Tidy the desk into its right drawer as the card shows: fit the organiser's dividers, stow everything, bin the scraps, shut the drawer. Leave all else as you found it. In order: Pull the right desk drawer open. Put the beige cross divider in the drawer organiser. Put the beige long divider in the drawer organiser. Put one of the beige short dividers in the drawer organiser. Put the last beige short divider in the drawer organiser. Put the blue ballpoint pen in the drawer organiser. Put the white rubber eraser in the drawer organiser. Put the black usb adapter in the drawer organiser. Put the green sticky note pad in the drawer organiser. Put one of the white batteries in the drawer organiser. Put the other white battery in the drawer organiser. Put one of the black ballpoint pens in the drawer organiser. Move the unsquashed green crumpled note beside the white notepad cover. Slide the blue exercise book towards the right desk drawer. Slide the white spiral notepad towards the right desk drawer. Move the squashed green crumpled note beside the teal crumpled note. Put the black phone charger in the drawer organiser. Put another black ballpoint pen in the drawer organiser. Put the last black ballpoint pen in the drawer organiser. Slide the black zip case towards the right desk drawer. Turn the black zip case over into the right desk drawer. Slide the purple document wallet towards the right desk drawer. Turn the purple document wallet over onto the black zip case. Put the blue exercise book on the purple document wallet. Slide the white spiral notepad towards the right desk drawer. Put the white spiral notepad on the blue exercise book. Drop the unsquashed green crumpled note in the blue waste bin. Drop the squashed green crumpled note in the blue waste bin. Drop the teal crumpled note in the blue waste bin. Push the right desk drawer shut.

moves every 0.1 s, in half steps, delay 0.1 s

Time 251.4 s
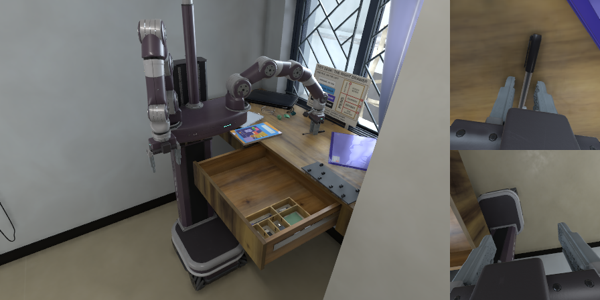C532 R443660473500600500414500449094e440540503 L639702618500600500524500403031e589601599

L498498500500500500469
hold
hold
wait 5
L497498497
hold
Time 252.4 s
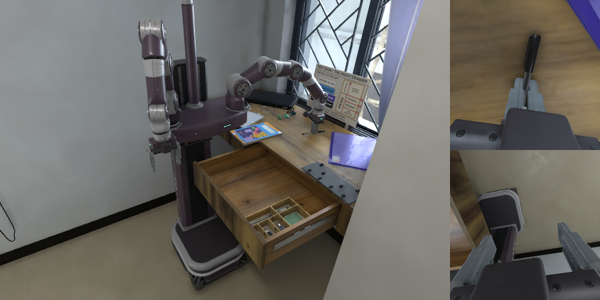C532 R443660473500600500414500449094e440540503 L639702618500600500524500403008e589601599

hold
hold
L498458500
L495422495
L482416473500510500500
L466436443500522500500
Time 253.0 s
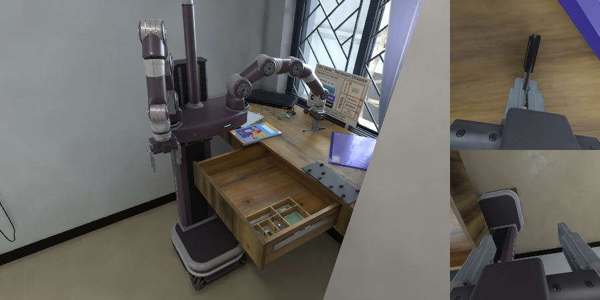C532 R444660474500600500414500449094e440540503 L639695618501600500524500403008e587594598

L449462410500536502500
L435486389500544502500
L428498377500550502500
L427498372500550502500
L428498375500550502500
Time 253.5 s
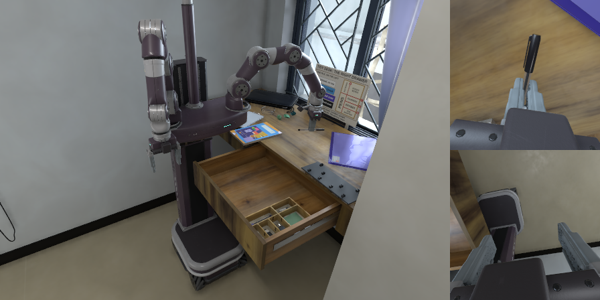C532 R443660473500600500414500449094e440540503 L625687594501600501492501400008e580577585

L426498374498552502500
L433498372498556502500
L441498372498562502500
L448498367497570503500
L451500364497574503500
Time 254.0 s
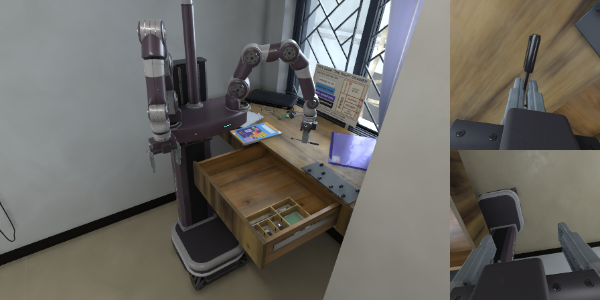C532 R443660473500600500414500449094e440540503 L609687561501600501446502416008e573569565

L451500364498576502500
L446500369498576502500
L432498376498576502500
L418498383498578502500
L410498389498576502500
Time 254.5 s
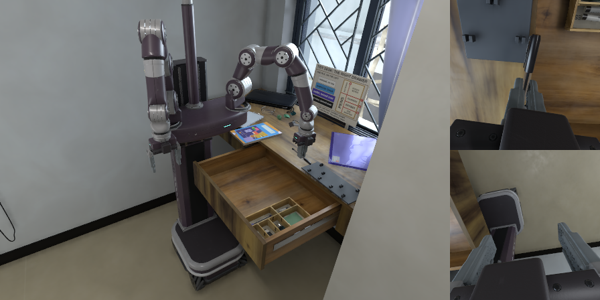C532 R443660473500600500414500449094e440540503 L595687527500600502405501469008e565569544

L404498392498576502500
L401498395497576503500
L400500397497572503500
L398500399497570503500
L398498401498568502500
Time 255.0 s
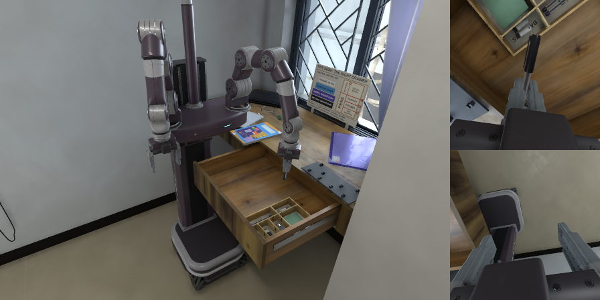C532 R443660473500600500414500449094e440540503 L570687498501600501406500535008e550570527

L395498402498566502500
L398506407500562502500
L413530421499554504500
L434556440497542503500
L462578467498524502500
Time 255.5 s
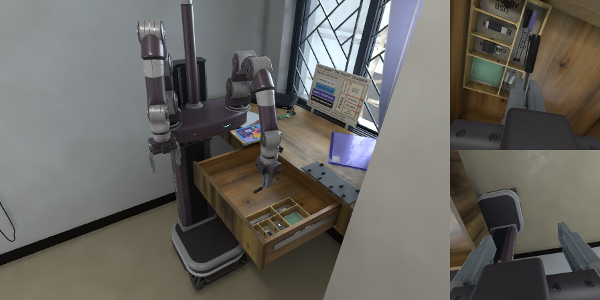C532 R443660473500600500414500449094e440540503 L545689474501600502440499580008e534576513

L486588489498510502500
L496594499
Re500500498 L499594504e503582486
L499592504
L500590502
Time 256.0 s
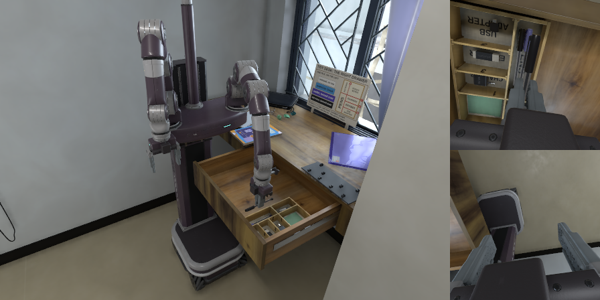C532 R443660473500600500414500449094e440540503 L540712469500600501449499586008e533596505

L500576502
L499564504
L500550502
L500538502
L500520502
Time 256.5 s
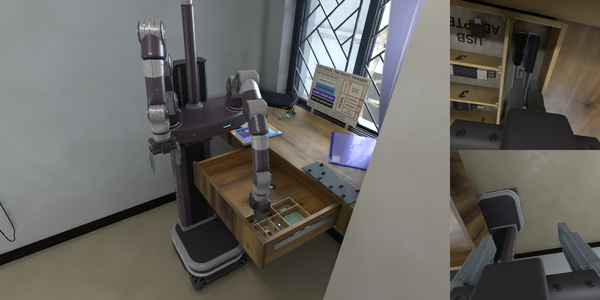C532 R443660473500600500414500449094e440540503 L540732469500600501449499586008e533614502

hold
hold
hold
hold
L502500502500500500510
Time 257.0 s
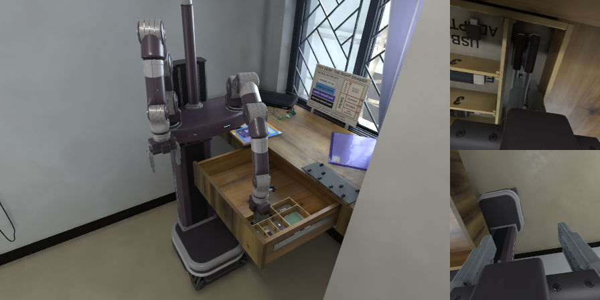C532 R443660473500600500414500449094e440540503 L540734469500600500449500586008e533617502

L502500502500500500506
hold
hold
L500492502
L500460502
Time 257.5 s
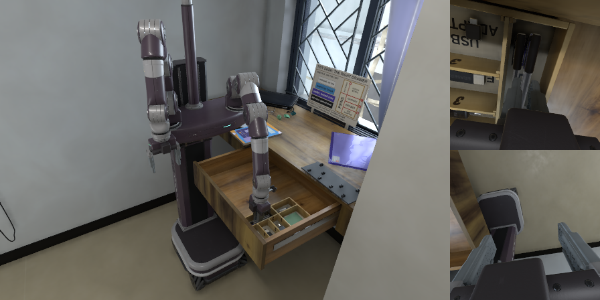C532 R443660473500600500414500449094e440540503 L540735469500600500449499586014e533617502

L500426502
L500406500
L500404502
L500400502
L502398502
